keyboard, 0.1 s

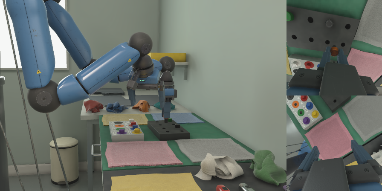R 17 177 991, 12 88 45, 97 0 -25, 94. L 105 281 1259, 1 100 0, 19 0 -98, 23. Base. Camera 1181, 0 15 99, 100 -1 0

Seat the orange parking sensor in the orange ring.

L> a17 w4 x23
